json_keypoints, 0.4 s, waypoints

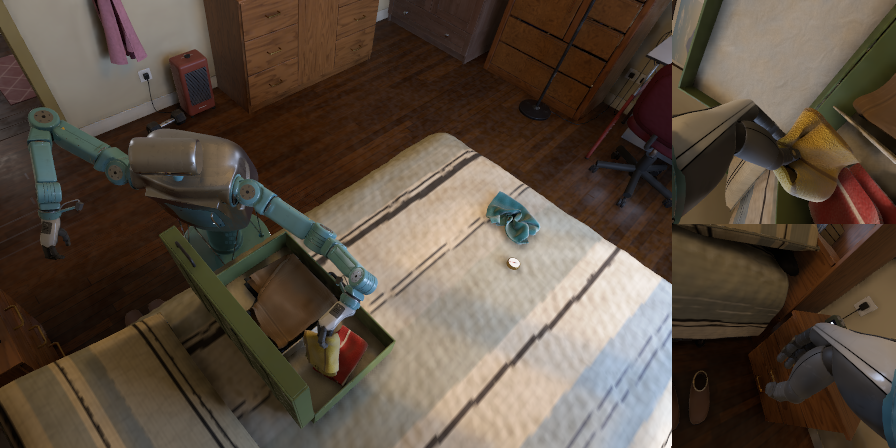R 467 -376 90, -7 0 -100, 100 0 -7, 36, tips 15 21 124, 21 72 125, 4 72 125. L 650 602 167, 44 -7 -89, -73 56 -40, 3, tips 19 -34 125, 16 -54 126, 4 -50 124. Base. Camera 1159 632 1409, -61 -5 -79, -17 98 7
{"right": {"points": [475.1, -375.7, 209.2, 438.8, -375.8, 91.5, 494.6, -375.8, 87.6], "thumb": [15.2, 21.3, 124.4], "index": [21.4, 72.5, 125.5], "middle": [4.3, 72.0, 125.3]}, "left": {"points": [596.2, 609.6, 273.8, 641.3, 607.9, 162.0, 657.7, 595.3, 171.1], "thumb": [19.1, -34.5, 125.0], "index": [16.3, -54.5, 126.4], "middle": [4.1, -49.7, 124.2]}, "base": [0.0, 0.0, 0.000]}

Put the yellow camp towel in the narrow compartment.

{"right": {"points": [474.9, -375.6, 209.2, 438.6, -375.8, 91.5, 494.5, -375.8, 87.5], "thumb": [15.2, 20.7, 124.4], "index": [20.8, 73.3, 125.2], "middle": [4.2, 72.6, 125.1]}, "left": {"points": [552.8, 657.8, 229.1, 604.4, 654.3, 120.4, 618.7, 643.4, 129.3], "thumb": [17.8, -54.8, 116.8], "index": [19.3, -36.5, 119.4], "middle": [4.1, -45.8, 122.1]}, "base": [-0.1, 0.0, 0.000]}
